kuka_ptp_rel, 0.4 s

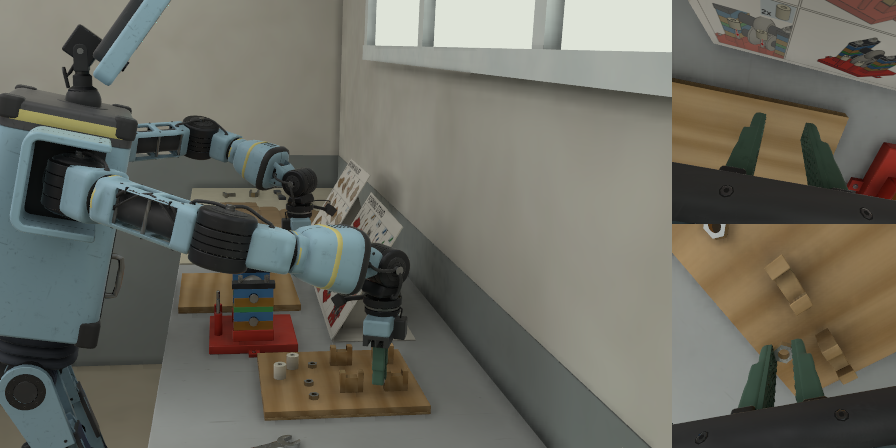R joints 90 51 -92 67 87 -77 -133, 541 -433 62, -1 -1 -100, 49 87 -2, 16. L joints 105 33 -111 79 -83 71 36, 547 226 101, 1 0 -100, -14 -99 0, 35. Torso joints 501. Base. Camera 70 -1742 648, 27 94 -22, 96 -27 3

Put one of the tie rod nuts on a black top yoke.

R: PTP_REL {A1 5.65, A2 2.05, A3 -1.10, A4 18.10, A5 -0.07, A6 -4.78, A7 -0.40}
R: GRIP(9.8)
L: PTP_REL {A1 -0.05, A2 -0.09, A3 0.00, A4 -0.15, A5 0.04, A6 0.01, A7 -0.06}
